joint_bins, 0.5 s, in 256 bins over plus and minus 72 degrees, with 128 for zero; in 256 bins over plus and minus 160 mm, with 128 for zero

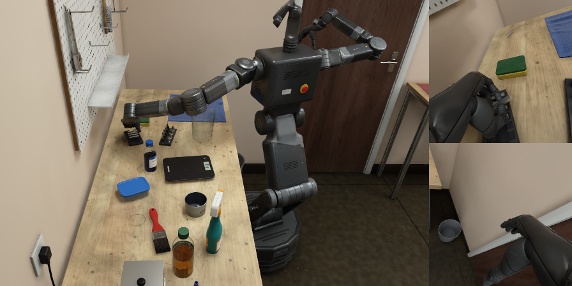R joints 59 99 -31 123 102 -74 13, 331 -376 477, 0 0 -100, 95 30 0, 96, tips 15 -12 123, 21 106 124, 4 106 125, -13 107 122, -28 104 102. L joints 106 117 -123 67 136 -55 -59, 180 698 197, 9 -25 -96, -99 -12 -6, 0, tips 18 -36 106, 19 -55 108, 7 -44 64, -10 -42 58, -21 -41 53. Torso joints 390. Base. Camera -1437 1080 1242, 74 -37 -56, -42 -91 5

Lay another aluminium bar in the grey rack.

128 128 128 128 128 128 128 255 128 128 128 128 128 128 128 128 128 128 128 128 128 128 128 145 126 117 107 127 111 113 0 128 128 128 128 128 128 128 128 128 127 127 127 128 128 128 127 128 128 128
